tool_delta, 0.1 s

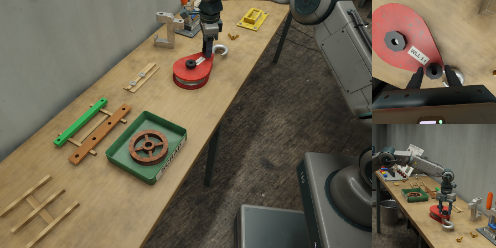R 85 566 832, 1 100 1, -13 -1 99, 50. Camera 639, 1 77 64, 100 -1 0

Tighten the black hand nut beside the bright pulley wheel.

R500500501500500441500
